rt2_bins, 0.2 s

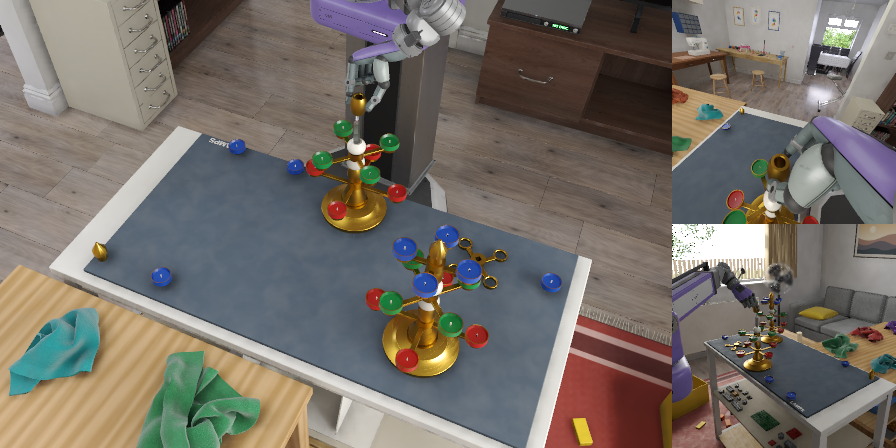R 518 257 323, 50 4 -86, 8 -100 -1, 11, tips 15 23 122, 15 65 123, 7 33 70, -8 28 65, -17 31 57. Base. Camera 1427 774 1163, -56 -35 -76, -53 85 0

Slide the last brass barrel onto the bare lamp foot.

0 129 128 119 128 128 128 255 128 128 128 128 128 128 128 128 128 128 128 128 128 128 128 128 128 128
